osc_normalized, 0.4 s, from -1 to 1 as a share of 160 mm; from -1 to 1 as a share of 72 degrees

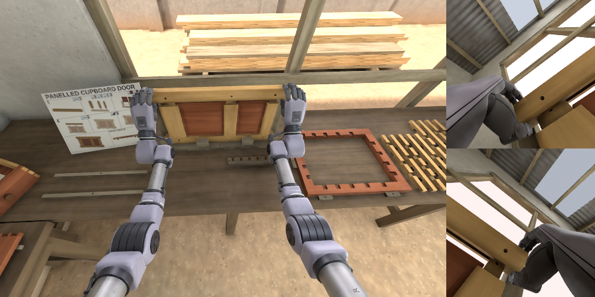R 810 -280 312, 100 -1 1, -1 0 100, 43, tips 15 20 124, 23 78 125, 5 79 126, -13 69 122, -33 70 109. L 814 244 311, 100 0 1, 1 -1 -100, 43, tips 15 -19 124, 23 -77 126, 5 -78 126, -13 -69 122, -33 -69 109. Base. Head -3 54. Camera 233 -4 752, 59 -3 -81, -5 -100 0

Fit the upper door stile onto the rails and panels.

[0.004, 0.001, -0.063, 0.000, 0.000, 0.000, 0.40, 0.014, 0.000, 0.001, 0.000, 0.000, 0.000, 0.000, 0.000, 0.000, 0.000, 0.000, 0.000, 0.000, 0.000, 0.000, -0.004, -0.005, -0.062, 0.000, 0.000, 0.000, 0.41, 0.000, 0.000, 0.000, 0.000, 0.000, 0.000, 0.000, 0.009, -0.003, 0.000, 0.000, 0.000, 0.000, 0.000, 0.000, 0.000, 0.000, 0.000, 0.000, 0.000]
